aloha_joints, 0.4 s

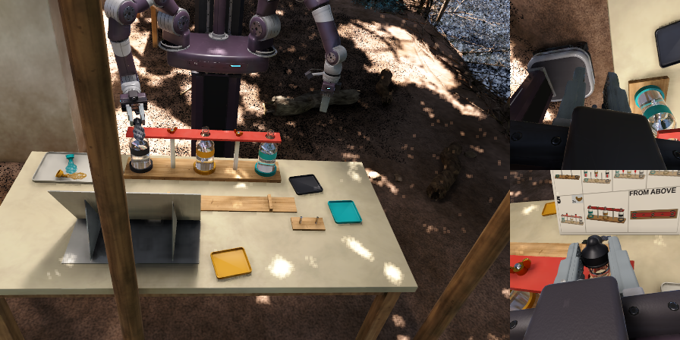R joints 41 38 52 99 -54 -81 -7, 458 -297 230, 94 24 -25, 25 -97 0, 31. L joints 43 4 60 79 0 37 26, 324 434 249, 1 0 -100, 94 -35 1, 24. Torso joints 788. Base. Camera 1772 -53 1071, -77 13 -62, 8 99 10
[0.752, 0.067, 1.047, 1.384, 0.008, 0.639, 0.460, 0.25, 0.713, 0.667, 0.915, 1.719, -0.937, -1.410, -0.129, 0.33, 0.788, 0.000, 0.000, 0.000]

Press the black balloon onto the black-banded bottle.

[0.752, 0.067, 1.047, 1.384, 0.008, 0.639, 0.460, 0.25, 0.714, 0.670, 0.912, 1.714, -0.937, -1.407, -0.125, 0.22, 0.788, 0.000, 0.000, 0.000]
